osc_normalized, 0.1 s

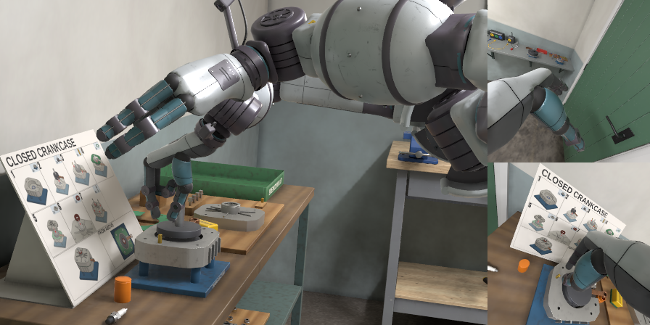R 626 137 1014, 4 -1 -100, 98 -21 4, 4, tips 21 41 153, 24 76 155, 8 54 93. L 531 590 1237, 79 5 -61, 9 -100 3, 119, tips 21 14 152, 30 -130 154, 6 -130 154. Base. Camera 157 1553 1380, 22 -96 -17, -97 -23 7

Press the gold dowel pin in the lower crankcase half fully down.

[0.000, 0.000, 0.000, 0.000, 0.000, 0.000, 0.94, 0.000, 0.000, 0.000, 0.000, 0.000, 0.000, 0.000, 0.000, 0.000, 0.000, 0.000, 0.000, 0.000, 0.000, 0.000, -1.00, 0.000, 0.000, 0.000, 0.000, 0.000, 0.000, 0.000, 0.000, 0.000, 0.000, 0.000, 0.000]
